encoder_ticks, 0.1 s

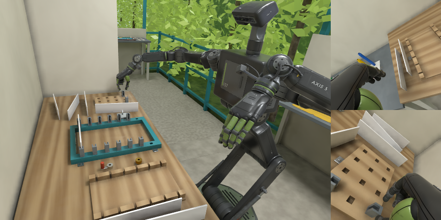R joints 56 79 -62 62 103 -47 -26, 483 -625 920, 1 -1 -100, 100 0 1, 16, tips 15 25 125, 15 69 126, 7 43 74, -10 40 66, -21 39 59. L joints 106 89 -78 139 78 -92 62, 348 338 1107, 0 0 -100, -97 -25 0, 96, tips 15 12 123, 21 -106 124, 4 -106 125, -13 -107 122, -28 -104 102. Torso joints 436. Base. Camera 768 747 1434, -37 -82 -43, -92 38 7
2680,2948,1339,2751,3217,1518,1754,16,15,25,125,15,69,126,7,43,74,-10,40,66,-21,39,59,3256,3062,1158,3625,2938,1007,2748,96,15,12,123,21,-106,124,4,-106,125,-13,-107,122,-28,-104,102,436,0,0,2048

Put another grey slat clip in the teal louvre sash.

2658,2936,1337,2739,3230,1540,1741,17,15,24,125,15,69,125,7,44,73,-10,40,66,-21,39,59,3256,3063,1158,3625,2938,1007,2748,96,15,12,123,21,-106,124,4,-106,125,-13,-107,122,-28,-104,102,436,0,0,2048
